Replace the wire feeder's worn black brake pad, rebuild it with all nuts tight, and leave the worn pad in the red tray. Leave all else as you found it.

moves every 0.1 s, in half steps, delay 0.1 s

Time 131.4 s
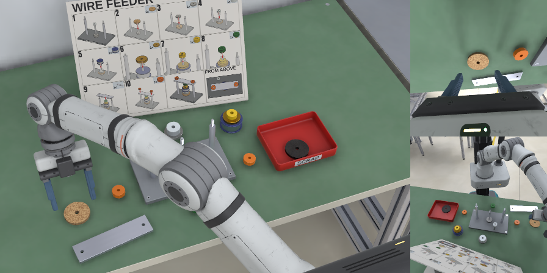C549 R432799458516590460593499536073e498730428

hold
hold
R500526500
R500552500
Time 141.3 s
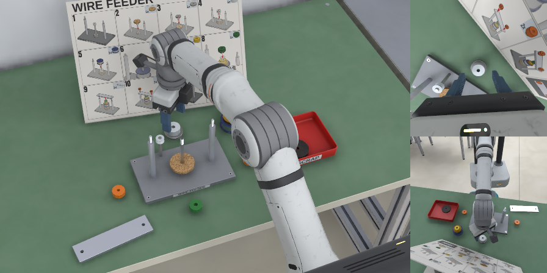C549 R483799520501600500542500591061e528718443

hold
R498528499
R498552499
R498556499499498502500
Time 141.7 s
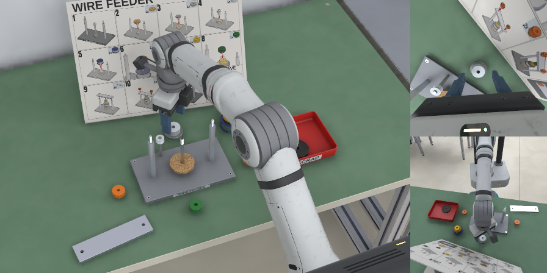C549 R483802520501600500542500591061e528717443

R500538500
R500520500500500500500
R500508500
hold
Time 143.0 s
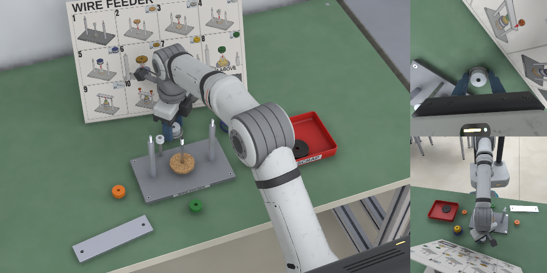C549 R483809520500600499542500591045e527720445

R500498500500500500490
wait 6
R501498498
hold
hold
hold
R502470496500490500500
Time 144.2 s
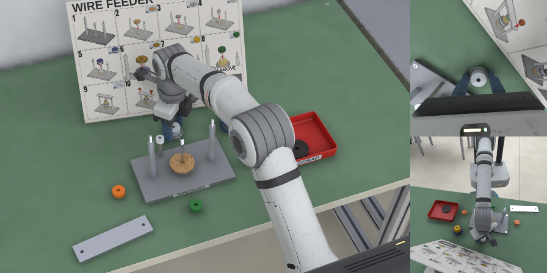C549 R483809520500600499542500591045e527720445

R503442490500478500500
R506418476500466500500
R508410464500458500500
R511410449500454500500
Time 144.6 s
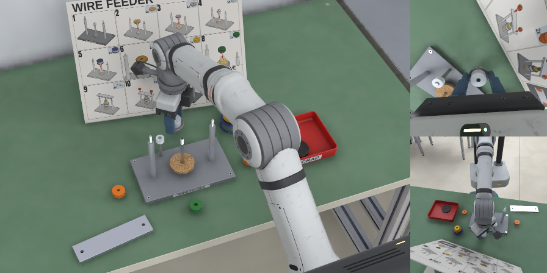C549 R484797517500600500525500597045e529716441

R514414439500452500500
R515422433500452500500
R516428427500454500500
R516442423498456499500
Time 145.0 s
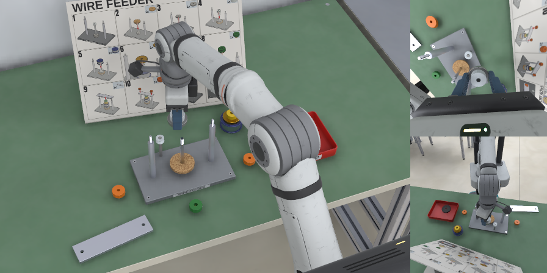C549 R487780505500600500491500600045e534705429

R517460425498458499500
R512496447498470499500
R506524472500484500500
R502528492498494499500
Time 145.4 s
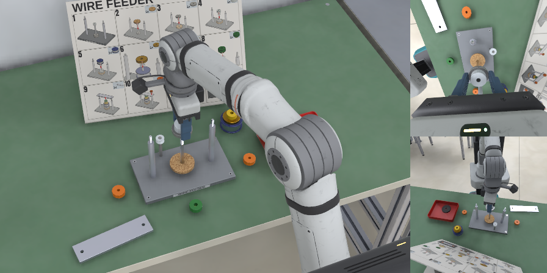C549 R490775491500600500466500594045e540697416

hold
hold
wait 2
R500502500
R499504502
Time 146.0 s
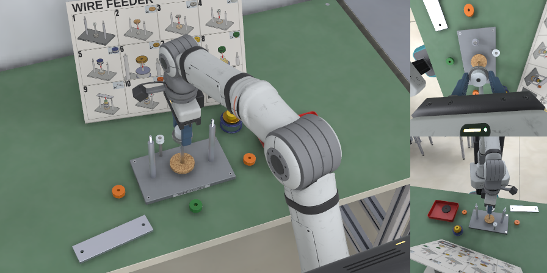C549 R490778491501600499464501593045e540697416

R499508502
R500508500
R501508498
R500508500
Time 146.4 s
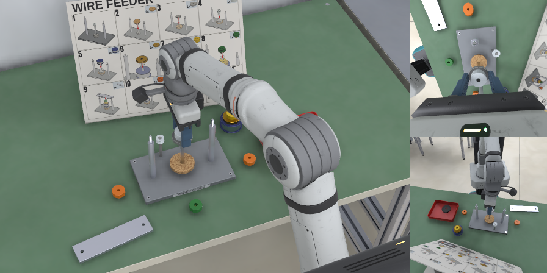C549 R490779491501600499464501593045e540697417

hold
hold
hold
R501528498
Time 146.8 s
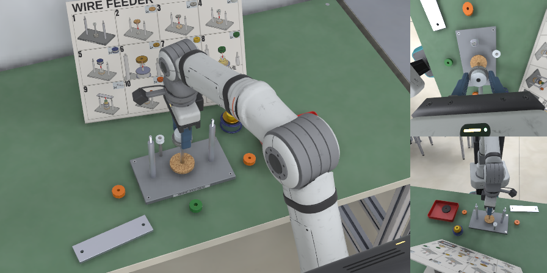C549 R490781491501600499464501593045e539697417

R500562500
R499584502
R499582502501498503500
R502564501
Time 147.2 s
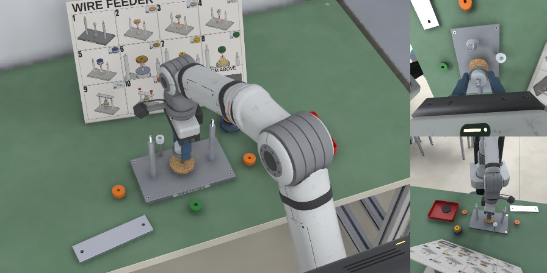C549 R490791491501600499464501593045e538699420

R502540501502500501500
R500518500
hold
hold
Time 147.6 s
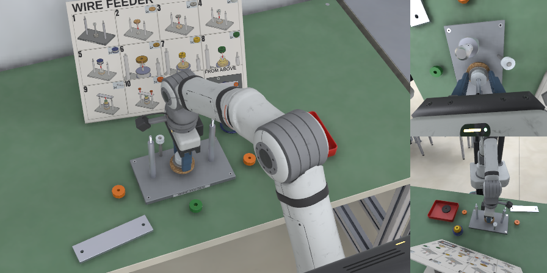C549 R490801491500600500464500593045e536700422

R500502500500500500513
hold
hold
hold
R500498500
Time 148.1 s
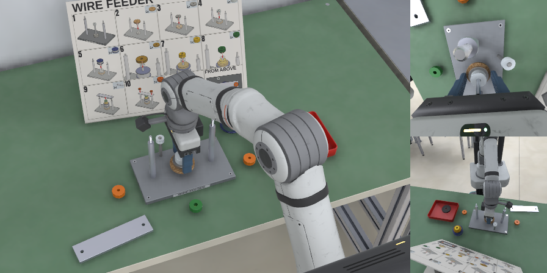C549 R490801491500600500464500593058e536700422

hold
hold
hold
R500466500500500500514
R502430501
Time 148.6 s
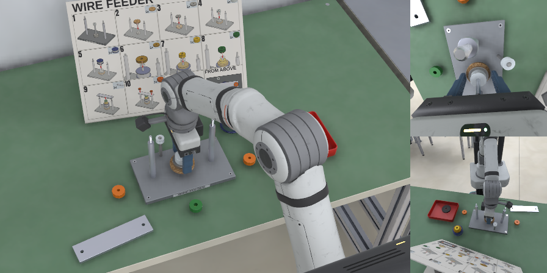C549 R490801491500600500464500593058e536700422

R507402504
R514398512
R525400529
R536410544
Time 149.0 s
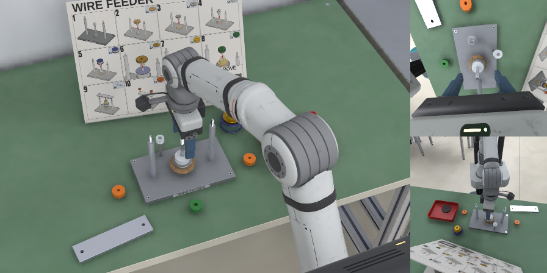C549 R491784493500600500464500593072e540697418

R550430560
R559454572
R565482582
R566508585
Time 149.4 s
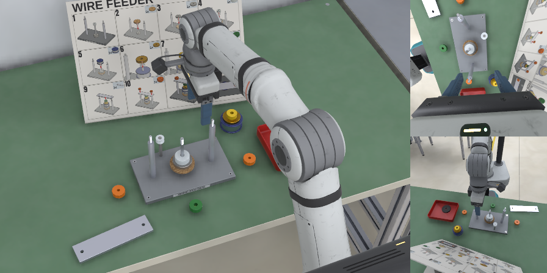C549 R500768504500600500464500593072e543699422

R564534579
R559556572
R548576559
R537588546
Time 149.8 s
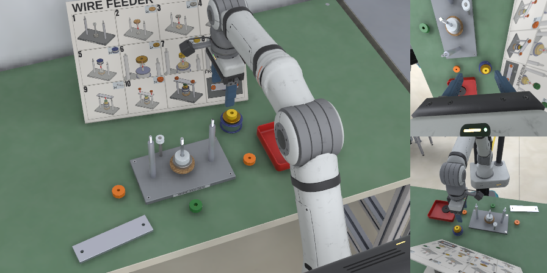C549 R513774521500600499464501593072e545705434

R523588530
R512578515
R504548505
hold
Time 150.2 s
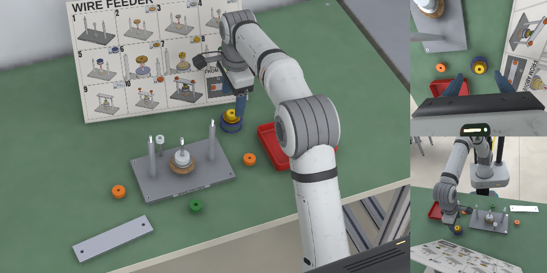C549 R519792528500600499464501593072e546710442

hold
R498498499
hold
hold
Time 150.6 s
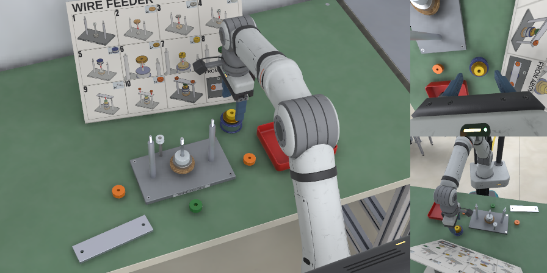C549 R519794528500600500464500593072e546711442

hold
R500500500
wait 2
R500524500
R499548502
R499562502
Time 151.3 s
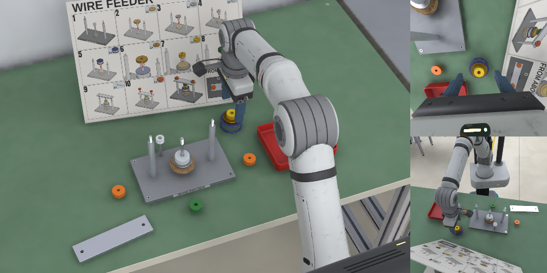C549 R519797528500600500464500593072e545711443

R499560502
R500548500
R500532500
R500514500
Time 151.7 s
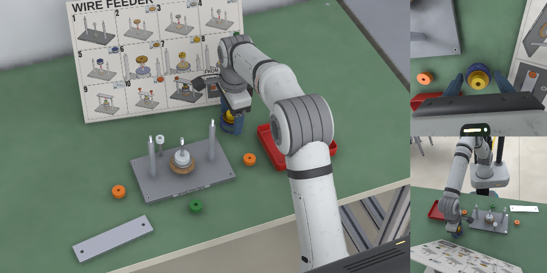C549 R519808528500600500464500593072e544714446

hold
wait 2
R500500500500500500460
R500500500500500500460
R500500500500500500460
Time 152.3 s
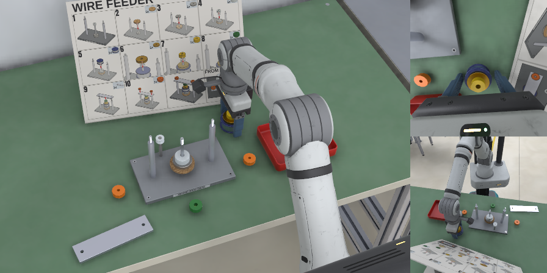C549 R519809528500600500464500593072e544715447

R500498500500500500460
R500498500500500500460
R500498500500500500490
R500498500500500500490
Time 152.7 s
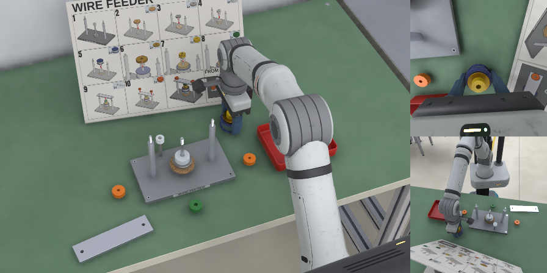C549 R519809528500600500464500593055e544715447

R500498500500500500490
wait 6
R503498499
hold
hold
hold
R500472500
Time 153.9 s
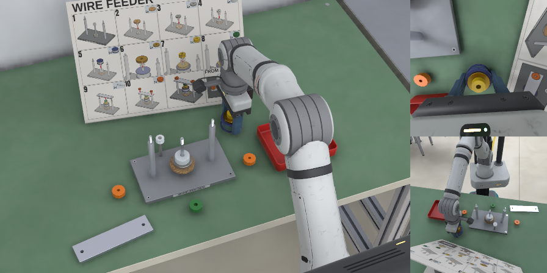C549 R519809528500600500464500593054e544715447

R500444500
R499416497
R497406494
R491402486
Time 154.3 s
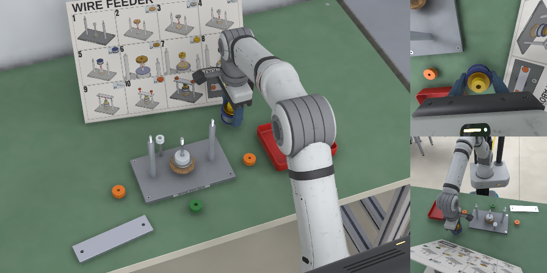C549 R519800528500600500464500593054e545712444

R484404478
R475412466
R466420457
R456434443
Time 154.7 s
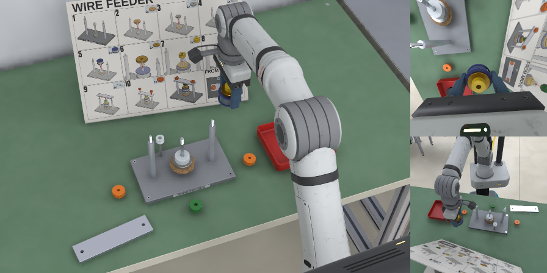C549 R516780524500600500464500593054e545707437

R449446434
R444462430
R442474426
R441490423
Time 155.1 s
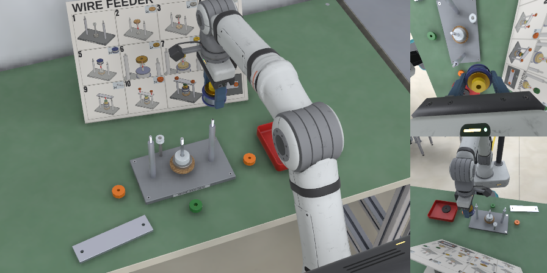C549 R507770513500600500464500593054e543701427

R441502423
R445522433
R453536443
R471544464
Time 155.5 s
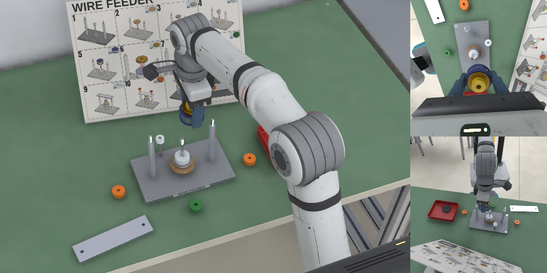C549 R494770496500600500464500593054e541697418

R488542485
R497528496
hold
hold
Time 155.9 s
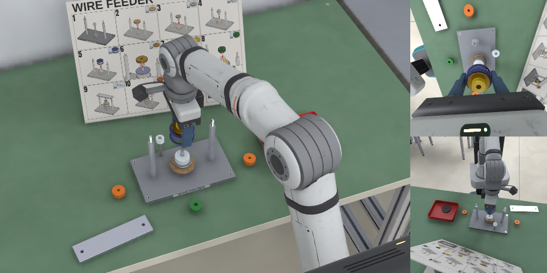C549 R490778491500600500464500593054e540697417

hold
hold
R500500500
R500504500
R500506500
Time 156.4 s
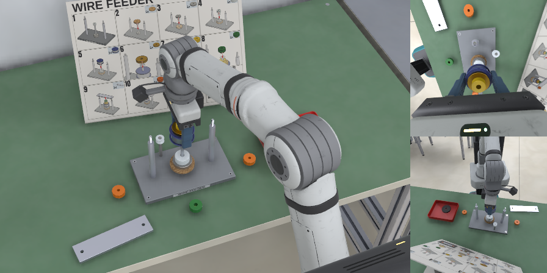C549 R490778491500600500464500593054e540697417

R500508500
R500508500
R500508500
hold
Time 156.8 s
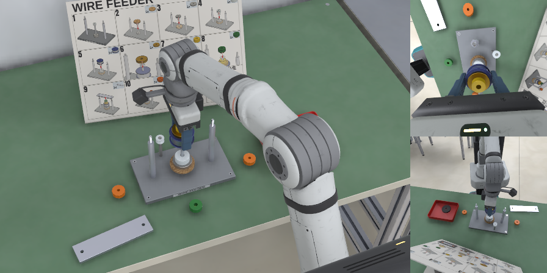C549 R489780491500600500464500593054e540697417

hold
hold
R500522500
R500544500
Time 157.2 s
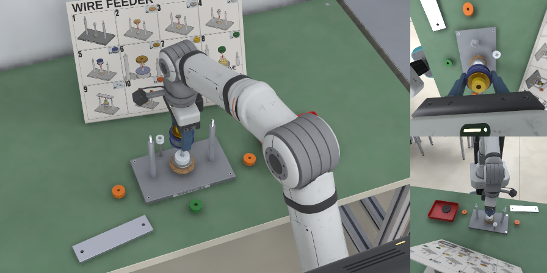C549 R489781491500600500464500593054e539697417

R500558500
R500556500
R500544500
R500526500
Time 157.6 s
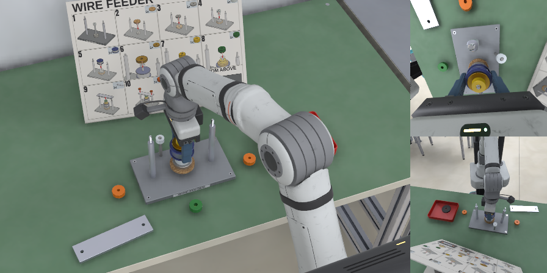C549 R490793491500600499464501593054e538699420

R500510500
hold
hold
R500500500
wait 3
R500498500
hold
hold
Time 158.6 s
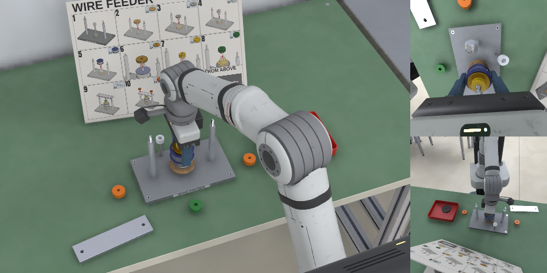C549 R490795491500600500464500593054e537699421

hold
R500500500500500500513
hold
hold
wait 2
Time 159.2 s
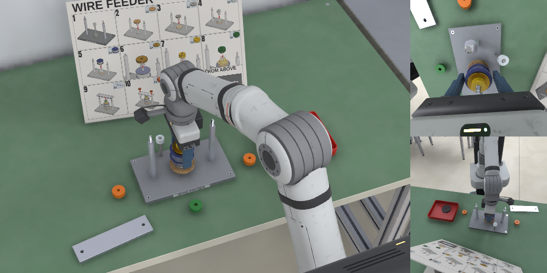C549 R490795491500600500464500593067e537699421

hold
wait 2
R500470500500500500477
R501440498
R504418493500492500500
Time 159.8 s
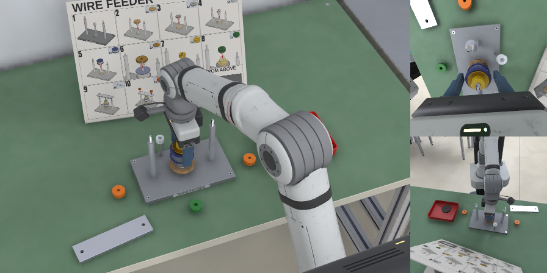C549 R489791491500600500464500593065e538699420

R507418483500482500500
R514444456500468500500
R524476429500456500500
R529512416500450500500
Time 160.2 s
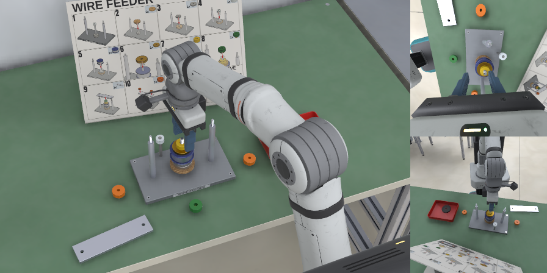C549 R492778485500600500449500586044e542695413

R526538416500448500500
R524562425498448499500
R519572438498448499500
R513576459500452500500
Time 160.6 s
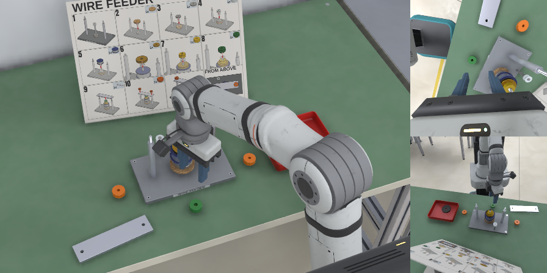C549 R497787469500600500421500561044e548690402

R507568479500462500500
R505542491500478500500
hold
hold
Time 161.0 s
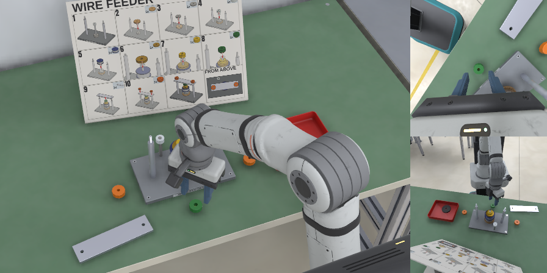C549 R499798464500600500409500541044e547690402

R499498502500500500500
R499504502
R500528500
R500550500
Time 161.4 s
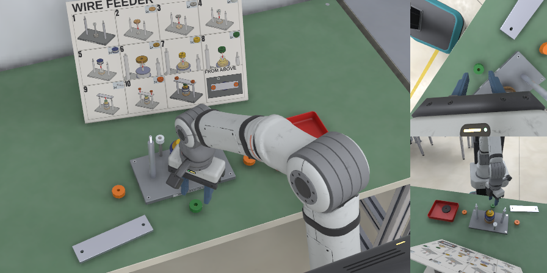C549 R499799464500600500409500541044e547690402

R497554501
R500540500
R500520500
hold
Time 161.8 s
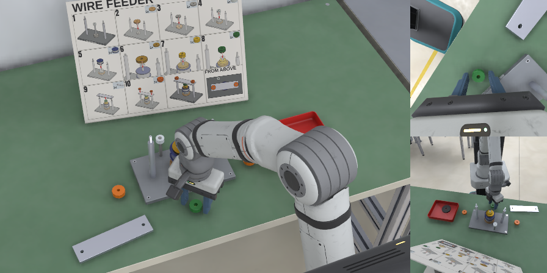C549 R499808464500600500409500541044e544692406

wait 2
R501500498500500500460
R500500500500500500460
R500500500500500500460
R500500500500500500460
